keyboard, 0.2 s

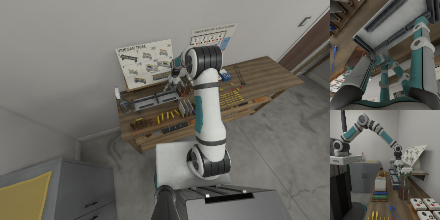R 70 724 697, -3 99 16, -32 -16 94, 4, tips 0 -8 145, 95 -31 143, 7 8 148, -7 8 148, -91 -30 145. Base. Head -5 58. Camera 892, 0 85 53, 100 0 0

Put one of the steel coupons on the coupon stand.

> z11 thumb 0 -8 1 index 9 -2 -5 middle 3 5 0 ring -3 5 -1 little -10 -3 -6
